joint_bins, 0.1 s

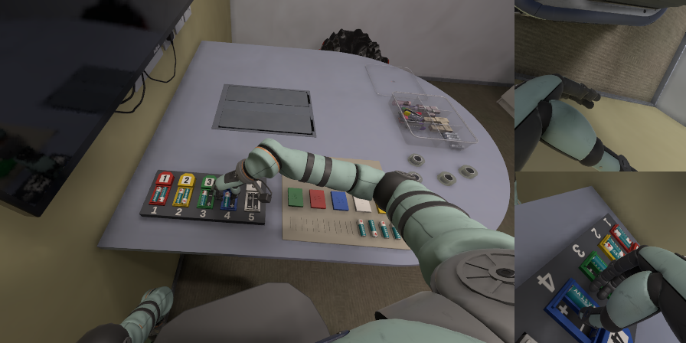R joints 47 42 -50 108 -135 65 150, 440 -45 795, 1 6 -100, 30 95 6, 19, tips 12 24 105, 18 55 106, 4 55 105. L joints 24 1 -1 11 11 -89 1, 109 304 469, -79 60 -5, 8 19 98, 81, tips 13 10 103, 18 -89 104, 3 -90 105. Torso joints 214. Base. Head -17 46. Camera 151 -24 1326, 54 -21 -81, -29 -96 5

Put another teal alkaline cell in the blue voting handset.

129 132 129 125 147 127 105 60 128 128 128 128 128 128 128 128 128 128 128 128 128 128 128 128 255 128 128 128 128 128 128 128 128 128 128 128 128 128 128 128
